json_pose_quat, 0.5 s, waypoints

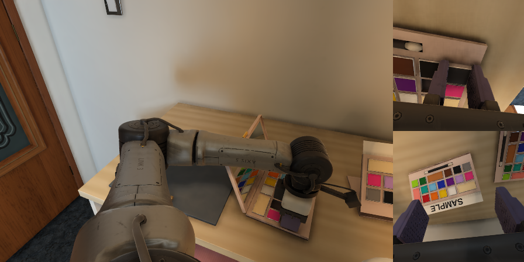R 515 -51 1088, 0 0 -100, 0 100 0, 94. L 431 142 807, 0 0 -100, -100 7 0, 29. Base. Camera 11 182 1290, 76 36 -54, 41 -91 -3
{"right": {"position": [0.515, -0.051, 1.088], "rotation": [0.000, 0.000, -1.000, 0.000], "gripper": 0.094}, "left": {"position": [0.431, 0.142, 0.807], "rotation": [0.000, -0.682, 0.732, 0.002], "gripper": 0.029}, "base": [0.000, 0.000, 0.000]}

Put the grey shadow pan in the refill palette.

{"left": {"position": [0.431, 0.142, 0.808], "gripper": 0.044}}
